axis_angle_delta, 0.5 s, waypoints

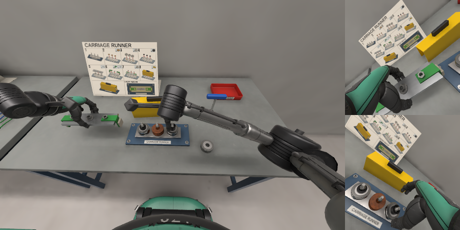R 430 22 922, 3 0 -100, 100 0 3, 78, tips 16 1 124, 24 93 126, 6 94 125, -10 40 66, -21 39 60. L 427 347 921, 1 -1 -100, -100 -1 -1, 52, tips 16 -12 124, 24 -79 125, 7 -79 125, -10 -43 56, -22 -42 51. Base. Camera 139 2 1288, 65 2 -76, 2 -100 0

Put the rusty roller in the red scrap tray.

right position: -0.3 5.4 -2.0; rotation: 0.15 0.99 0.01 1.2; gripper: 6.7; thumb: -0.1 0.4 0.0; index: 0.0 -0.5 0.0; middle: 0.0 -0.5 0.0; ring: 0.0 0.0 0.0; little: 0.1 0.0 -0.1
left position: 0.0 0.0 0.2; gripper: 3.7; thumb: 0.1 -3.0 -0.6; index: -0.1 1.6 -0.3; middle: -0.1 1.5 -0.4; ring: 0.0 0.0 0.0; little: 0.0 0.0 0.0
base: 0.0 0.0 0.0
